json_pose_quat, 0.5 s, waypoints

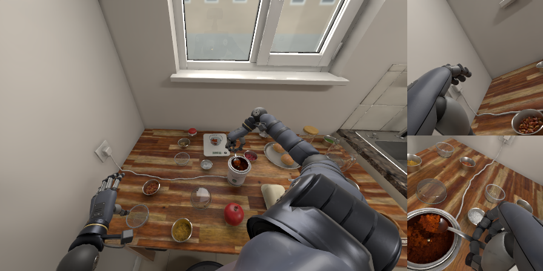R 410 -465 149, -22 17 -96, 60 80 0, 0, tips 18 36 106, 19 54 108, 7 44 65, -10 42 58, -21 41 53. L 497 44 173, 54 -37 -76, -73 24 -64, 96, tips 15 23 117, 21 -117 117, 4 -117 118, -13 -118 115, -27 -112 97. Base. Head -37 41. Camera 118 -51 682, 60 -45 -66, -60 -80 0
{"right": {"position": [0.410, -0.465, 0.149], "rotation": [0.134, -0.313, -0.939, -0.046], "gripper": 0.000, "thumb": [0.018, 0.036, 0.106], "index": [0.019, 0.054, 0.108], "middle": [0.007, 0.044, 0.065], "ring": [-0.010, 0.042, 0.058], "little": [-0.021, 0.041, 0.053]}, "left": {"position": [0.497, 0.044, 0.173], "rotation": [0.128, -0.523, 0.778, -0.323], "gripper": 0.096, "thumb": [0.015, 0.023, 0.117], "index": [0.021, -0.117, 0.117], "middle": [0.004, -0.117, 0.118], "ring": [-0.013, -0.118, 0.115], "little": [-0.027, -0.112, 0.097]}, "base": [0.000, 0.000, 0.000], "head": [-0.640, 0.717]}

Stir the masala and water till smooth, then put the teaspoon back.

{"right": {"thumb": [0.017, 0.040, 0.104], "index": [0.020, 0.049, 0.105], "ring": [-0.010, 0.042, 0.059]}, "left": {"little": [-0.028, -0.114, 0.095]}}
